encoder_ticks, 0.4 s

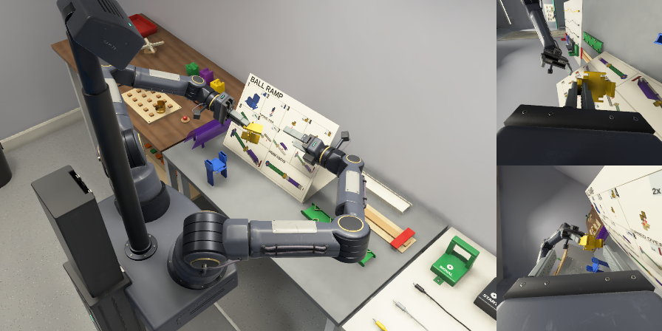R joints 38 78 62 78 7 57 138, 541 -4 1045, -10 99 -5, 49 1 -87, 92. L joints 68 60 64 102 5 44 -21, 490 171 1018, 26 -92 -29, 6 32 -95, 6. Torso joints 576. Base. Camera -272 -768 2015, 45 55 -70, 77 -64 -1
2477,2934,2750,2934,2128,2702,3616,92,2818,2730,2771,3207,2100,2543,1810,6,576,0,0,2048

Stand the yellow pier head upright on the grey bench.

2478,2935,2750,2936,2129,2701,3613,92,2754,2921,2853,3177,2074,2566,1616,0,576,0,0,2048
